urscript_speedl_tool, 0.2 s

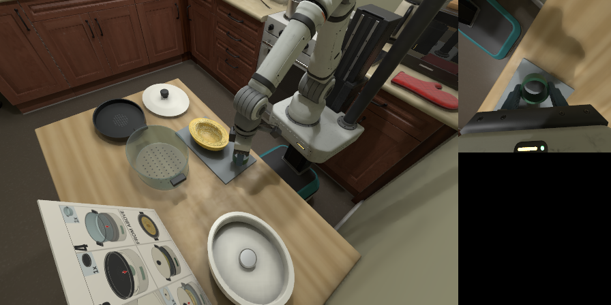R 79 576 429, 0 100 0, -17 0 -98, 54. Base. Camera 1499, 6 79 60, 100 -7 0

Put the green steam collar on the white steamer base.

speedl(in_tool([0.001, -0.001, -0.084, 0.00, 0.00, 0.00]), a=5)
rq_move(152)
set_base([0.000, 0.000, 0.00])
